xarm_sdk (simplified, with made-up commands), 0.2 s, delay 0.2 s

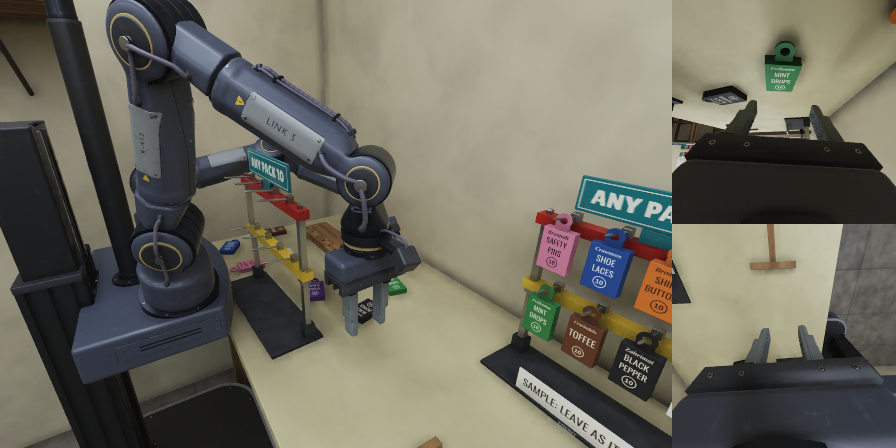R 292 -510 224, 0 0 -100, -100 -5 0, 40. L 609 -167 79, -3 -69 -73, 99 -14 9, 76. Base. Camera 49 -870 559, 44 81 -38, 87 -49 -2
right.set_servo_cartesian([292.4, -510.3, 223.8, -179.8, 0.1, -86.9])
right.set_gripper_position(310)
left.set_servo_cartesian([608.7, -167.0, 78.5, 173.0, 42.9, 76.9])
left.set_gripper_position(589)
base.move(0.0, 0.0, 0.0)

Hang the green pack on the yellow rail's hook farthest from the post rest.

right.set_servo_cartesian([292.7, -510.1, 223.9, -179.8, 0.1, -86.9])
left.set_servo_cartesian([607.9, -168.9, 62.0, 179.8, 44.8, 79.1])
base.move(0.1, 0.1, 0.0)
